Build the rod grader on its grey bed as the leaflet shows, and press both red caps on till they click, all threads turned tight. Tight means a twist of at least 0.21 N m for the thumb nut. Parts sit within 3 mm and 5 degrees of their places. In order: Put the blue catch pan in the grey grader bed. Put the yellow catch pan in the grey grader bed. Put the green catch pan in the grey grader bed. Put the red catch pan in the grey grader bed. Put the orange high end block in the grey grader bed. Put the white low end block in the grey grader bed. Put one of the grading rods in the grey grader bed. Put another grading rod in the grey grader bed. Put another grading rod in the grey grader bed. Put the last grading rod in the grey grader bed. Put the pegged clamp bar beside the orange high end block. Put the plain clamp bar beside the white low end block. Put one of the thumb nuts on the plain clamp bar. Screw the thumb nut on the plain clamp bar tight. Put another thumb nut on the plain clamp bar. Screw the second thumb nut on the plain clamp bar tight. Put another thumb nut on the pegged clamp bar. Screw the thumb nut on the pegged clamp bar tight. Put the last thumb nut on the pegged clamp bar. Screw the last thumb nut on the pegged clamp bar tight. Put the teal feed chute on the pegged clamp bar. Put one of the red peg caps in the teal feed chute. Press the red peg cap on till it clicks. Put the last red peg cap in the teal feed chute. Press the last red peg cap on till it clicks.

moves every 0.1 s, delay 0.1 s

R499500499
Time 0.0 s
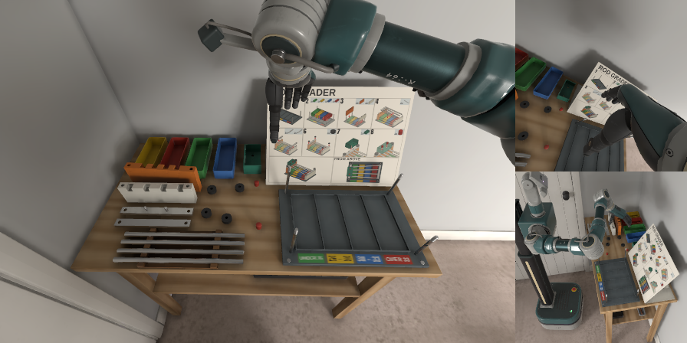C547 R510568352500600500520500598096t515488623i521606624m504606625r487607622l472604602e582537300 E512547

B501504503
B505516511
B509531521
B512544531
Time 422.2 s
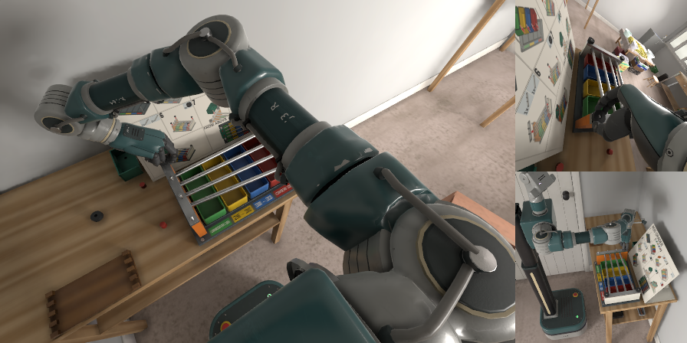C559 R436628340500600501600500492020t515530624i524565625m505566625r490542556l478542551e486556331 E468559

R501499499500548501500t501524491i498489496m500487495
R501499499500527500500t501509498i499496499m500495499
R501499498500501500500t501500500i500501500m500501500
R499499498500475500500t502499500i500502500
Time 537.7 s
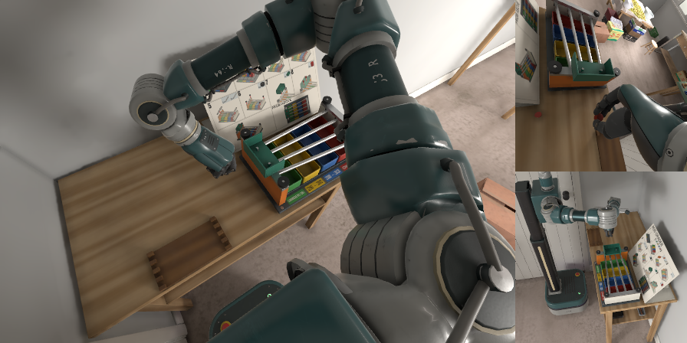C559 R474619330482598503597519487008t515534624i523555625m506559625r490543556l478542551e530541344 E468559

R523465497
R529481494
R529496492
R519506494t501508498i499496499m500496498
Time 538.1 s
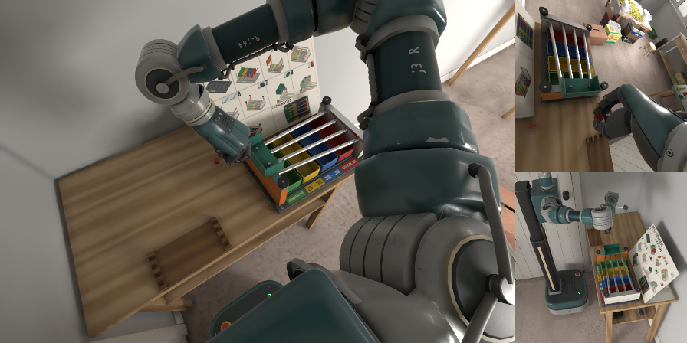C559 R484607329481598503597519487008t515534624i523555625m506559625r490543556l478542551e541533342 E468559

R508509497t501506498i500497499
R501507498500500499500
hold
Ri499497499
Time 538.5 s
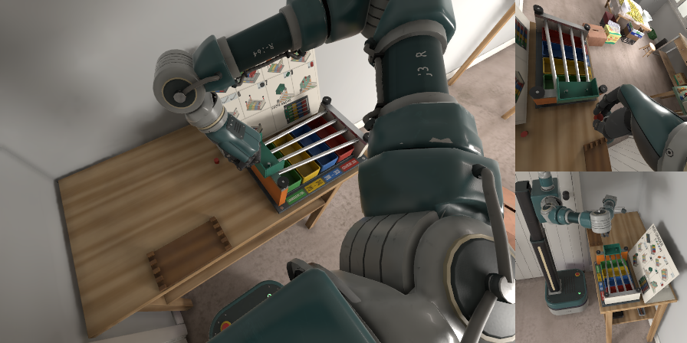C559 R487610328482598503598518487008t515534624i524555625m506559624r490543556l478542551e545535342 E468559

hold
hold
R500497499500500497500
R501491499499500491500e485490499
R500486498498500486500e475484498
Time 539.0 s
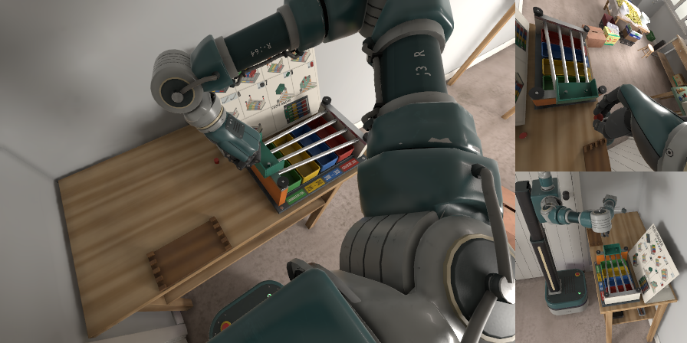C559 R488609328485599503598515487008t515534624i524555625m506559624r490543556l478542551e544535342 E468559

R499487498498501487500e478487498
R499493498499501493500
R501498499
hold
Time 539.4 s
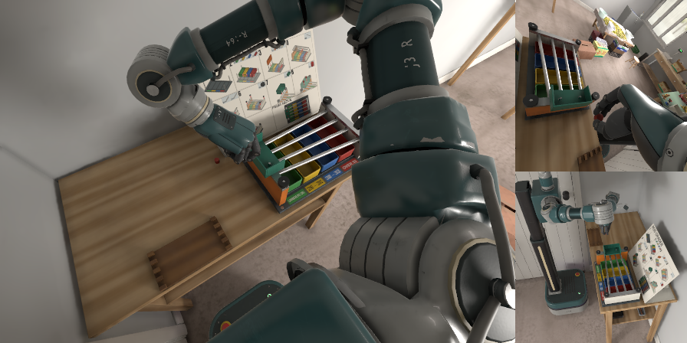C559 R489605328500600500599500486008t515534624i524555625m506559624r490543556l478542551e537529341 E468559

hold
hold
hold
hold
